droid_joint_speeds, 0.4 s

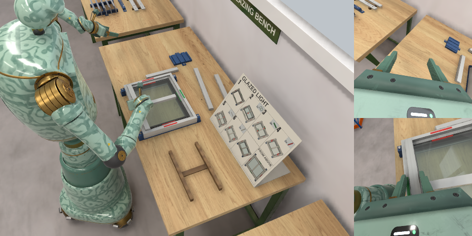R joints 26 26 -54 103 -130 66 -65, 344 27 925, -3 77 -64, 100 3 -1, 34. L joints 80 107 -118 134 10 -58 -63, 341 506 1044, 74 35 -58, 42 -91 -2, 80. Torso joints 441. Base. Camera 180 -1020 2017, 23 61 -76, 94 -35 0

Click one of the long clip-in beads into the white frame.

[0.05, 0.02, 0.01, 0.08, -0.01, 0.06, 0.07, 0.69, 0.00, 0.00, 0.00, 0.00, 0.00, 0.00, 0.00, 0.27, 0.000, 0.000, 0.000, 0.000]
